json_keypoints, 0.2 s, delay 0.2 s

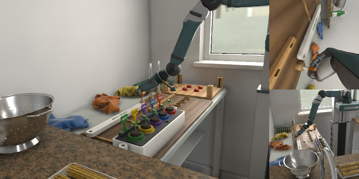R 197 -670 78, -39 -59 -71, 83 -55 0, 13, tips 15 32 124, 21 59 125, 4 60 126. Base. Camera 1188 -27 427, -79 -56 -26, -57 82 -4
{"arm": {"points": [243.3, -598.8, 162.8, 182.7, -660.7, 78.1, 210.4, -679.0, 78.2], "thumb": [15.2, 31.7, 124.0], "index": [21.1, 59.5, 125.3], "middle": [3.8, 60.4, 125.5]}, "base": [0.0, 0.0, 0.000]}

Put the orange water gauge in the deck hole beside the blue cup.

{"arm": {"points": [262.8, -571.4, 224.8, 210.5, -639.2, 140.1, 227.6, -649.5, 140.2], "thumb": [16.0, 40.7, 122.0], "index": [20.8, 53.6, 123.5], "middle": [3.8, 57.4, 124.4]}}
